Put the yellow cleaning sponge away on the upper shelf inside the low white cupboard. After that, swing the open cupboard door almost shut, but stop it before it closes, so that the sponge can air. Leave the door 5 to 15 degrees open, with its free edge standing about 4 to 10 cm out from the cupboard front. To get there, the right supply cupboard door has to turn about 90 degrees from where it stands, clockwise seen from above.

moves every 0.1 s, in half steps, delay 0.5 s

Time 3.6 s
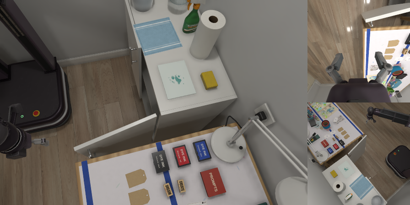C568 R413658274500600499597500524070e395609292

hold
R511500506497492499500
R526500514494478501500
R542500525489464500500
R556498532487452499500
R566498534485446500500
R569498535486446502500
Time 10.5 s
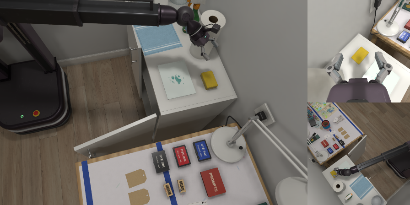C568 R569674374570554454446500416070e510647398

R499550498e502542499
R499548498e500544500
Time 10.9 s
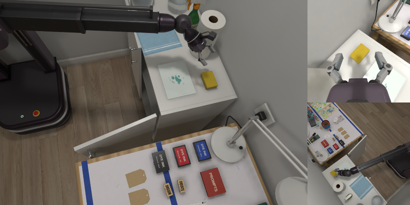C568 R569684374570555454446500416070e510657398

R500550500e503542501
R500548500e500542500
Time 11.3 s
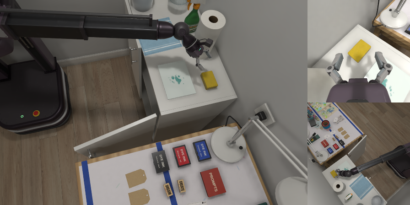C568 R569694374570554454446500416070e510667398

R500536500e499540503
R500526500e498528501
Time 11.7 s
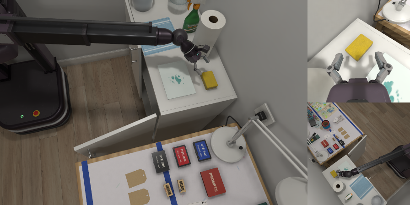C568 R569704374570554454446500416070e510677398

hold
R505516506506498508500
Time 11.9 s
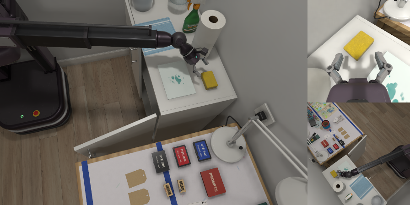C568 R569708374571554454446500416070e510682398

R512530512511496519500
R516534517513494523500
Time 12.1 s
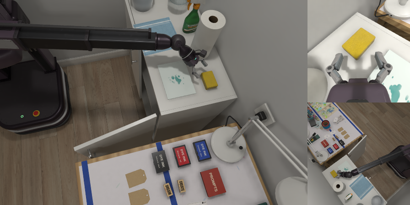C568 R569711374571553454446500416070e510685398

R516530515514492520500
R520522500510494513500
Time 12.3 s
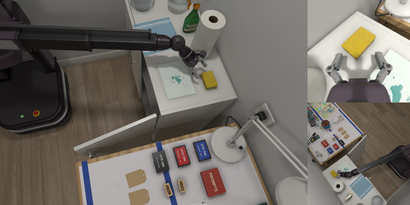C568 R569712374571553454446500416070e510686398

R526512484505496506500
R529506478502498504500
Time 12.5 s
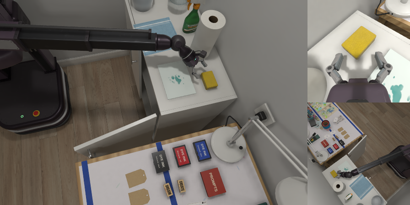C568 R570713375570555455446500416070e510686398

R532502479
R536500482
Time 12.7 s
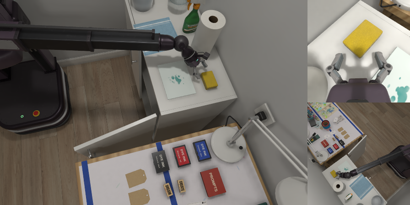C568 R572717377566563459448499415070e514686398

R535500486
R530500493
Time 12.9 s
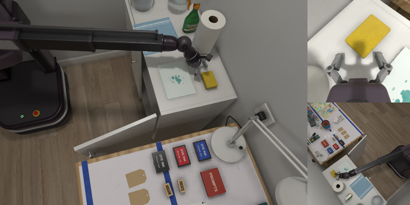C568 R574719377563568464450500413070e518686396

R523500496
R514500498
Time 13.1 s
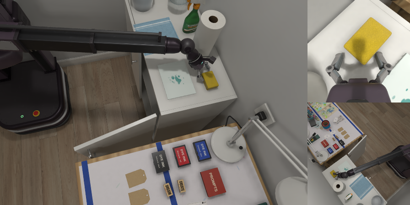C568 R577720375562570465451500413070e521686394

hold
R500500500500500500472
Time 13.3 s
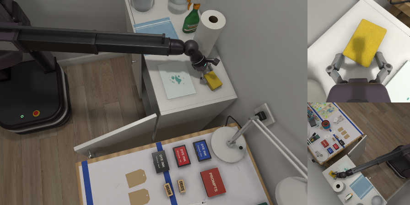C568 R581720373562570465451500413070e525686392

hold
hold
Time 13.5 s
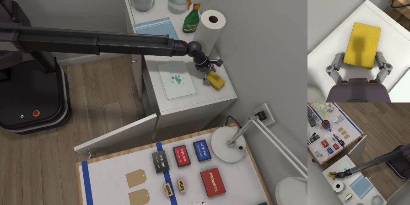C568 R584720372562570465451500413070e529686391

hold
hold
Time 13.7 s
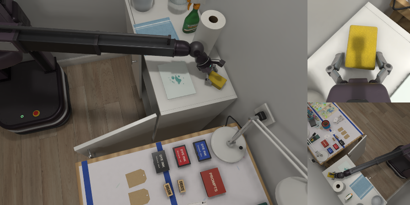C568 R586720372562570465451500413070e531686391

hold
hold
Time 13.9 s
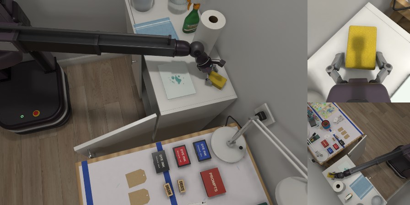C568 R586720372562570465451500413069e531686391

R502502499500500500497
hold
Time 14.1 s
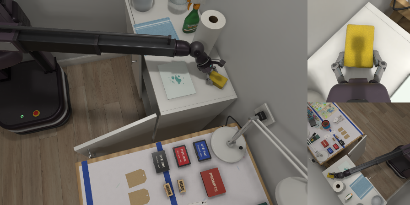C568 R586720372562570465451500413053e531686391

hold
hold
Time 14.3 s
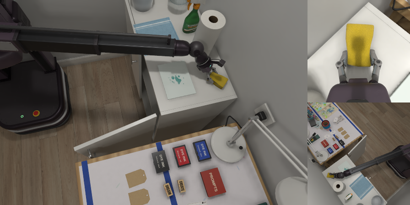C568 R586720372562570464451500413044e531686391

hold
R493492499497500493500
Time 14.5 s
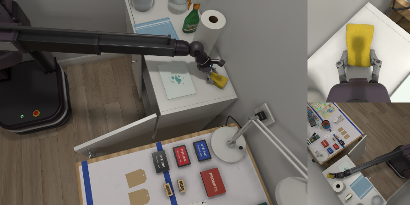C568 R586720372562570464451500413044e531686391

R480480500493500484500
R460470503488500479500
R443464504487500477500
R434466506488500479500
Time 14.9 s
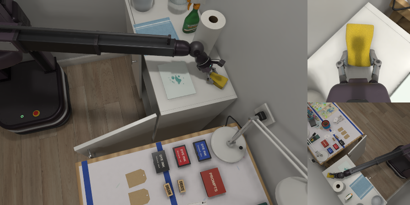C568 R586720372562570464451500413043e531686391

R436468505489500481500
R460480505
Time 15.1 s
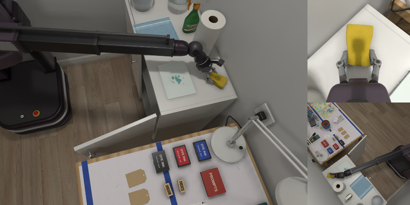C568 R585719371565567463451500413043e529686391

hold
hold
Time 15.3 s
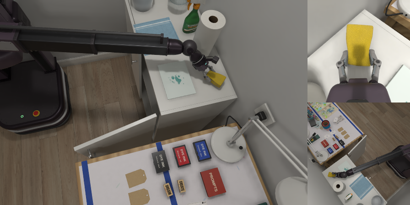C568 R580715372570559460451500413043e523686393

R501498497500500500500
R499498498
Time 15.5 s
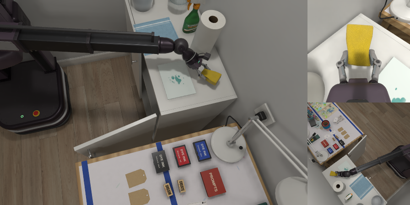C568 R572712373575552458451500413043e513686394

R489500496500502500500
R466500489500504500500
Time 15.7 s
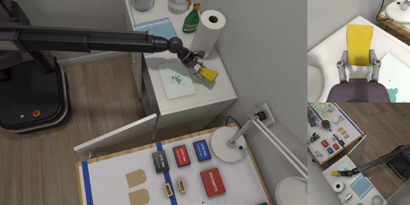C568 R568710373576549457451500413043e507686395

R441500481500506500500
R417500472501510502500
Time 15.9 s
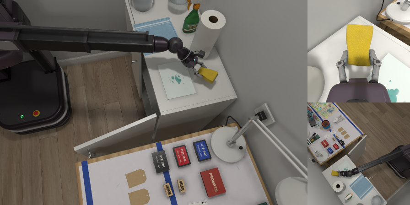C568 R569710373576549457451500413043e507686395

R403502469501512502500
R398500469501512502500
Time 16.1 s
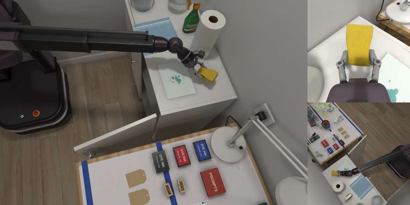C568 R569710373576549457451500413043e507686395

R400500468500512500500
R399500467500514500500
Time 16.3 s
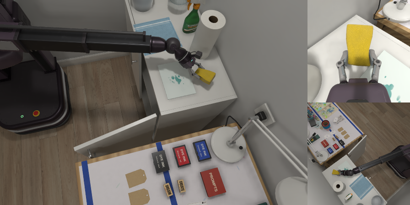C568 R564710371575549456449500414043e504686395

R399500467501514502500
R399500467499514503500
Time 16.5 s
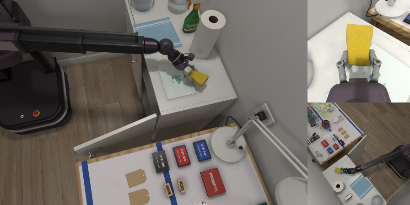C568 R554710368573549453446500416043e496686393

R399500467498514501500
R401500470499514498500
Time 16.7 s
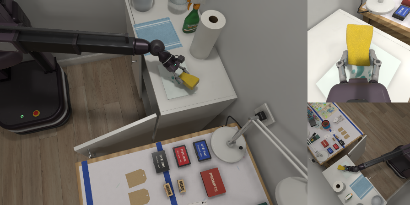C568 R542710365571549450442500419043e486686392

R400500468500514500500
R399498467500514500500
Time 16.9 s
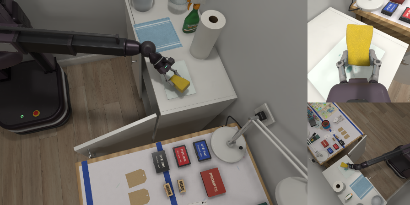C568 R531710361568549446438500422043e476686390

R405498470500514500500
R421498476500512500500
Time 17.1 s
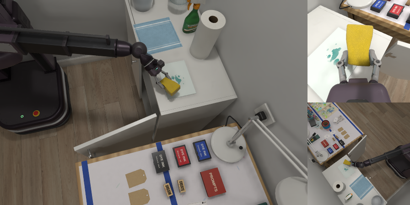C568 R520710357565550442434500425043e466686388

R443498482500508500500
R466498489500504500500
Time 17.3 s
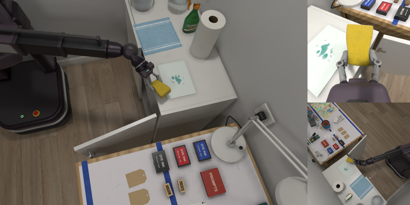C568 R509710354562549439430500428043e456686387

R482498495
R495500498500502500500
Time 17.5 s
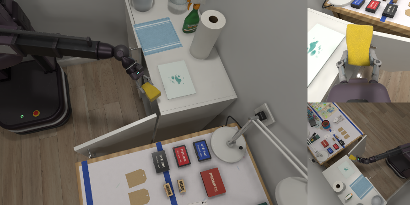C568 R498710350559549436426500432043e446686385

R499500498
hold
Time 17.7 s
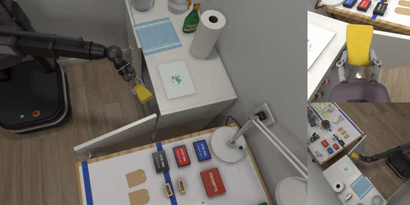C568 R490710348557549434424500435043e439686384

hold
hold
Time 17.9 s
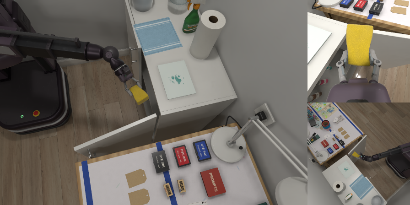C568 R487710347556548433423500436043e435686383

R500504500
R500512500e500512500
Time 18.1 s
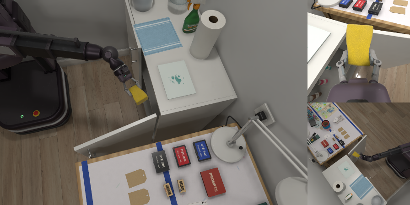C568 R486710347556548433423500436043e434686383

R500520500e500520500
R500528500e500528500
R500534500e500534500
R500540500e500538500
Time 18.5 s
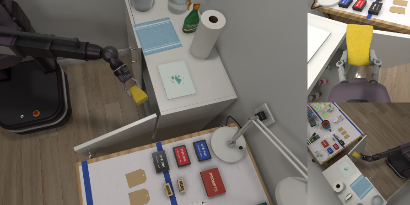C568 R486710347556548433423500436043e434686383

R500546500e502542499
R500554500e504544498
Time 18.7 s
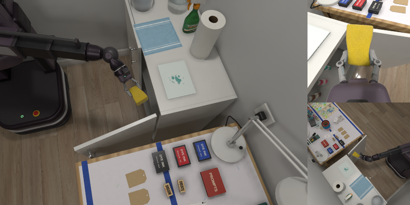C568 R486712347556548433423500436043e434687383

R500556500e503542497
R500552500e502542499
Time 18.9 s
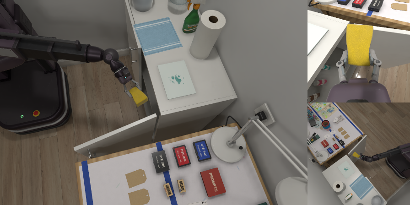C568 R486715347556548433423500436043e434690383

R499550498e502542499
R499550498e500544500
